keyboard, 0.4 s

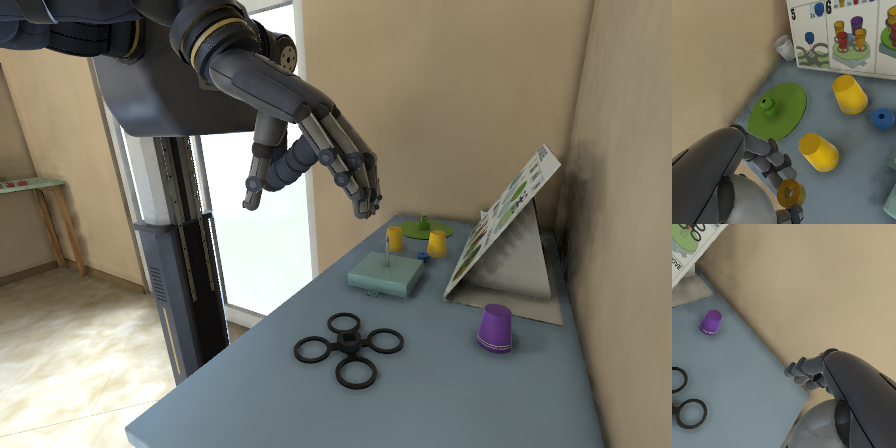R -33 72 308, 0 100 0, 97 0 -23, 96, tips 15 -12 123, 21 106 124, 4 106 125, -13 107 122, -28 104 102. L 66 221 797, 0 100 0, -83 0 -56, 21, tips 15 -30 124, 24 -66 125, 6 -66 124, -9 -40 58, -21 -40 53. Base. Camera 336, -1 30 95, 100 4 0

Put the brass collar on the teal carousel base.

L> d12 r22 s54 e14 x15 thumb 0 3 1 index 0 -2 0 middle -1 -1 0 ring -1 -1 0 little 0 -1 -1
